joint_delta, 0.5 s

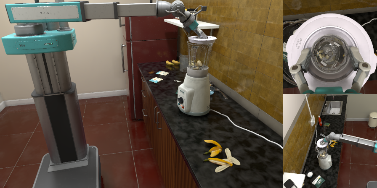R joints -73 144 176 11 -46 164, 300 904 478, 8 71 -70, 100 -10 1, 58. Torso joints 956. Camera 1307 373 660, -89 17 -42, 20 98 -3

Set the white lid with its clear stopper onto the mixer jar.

R471503503502496496492 T501
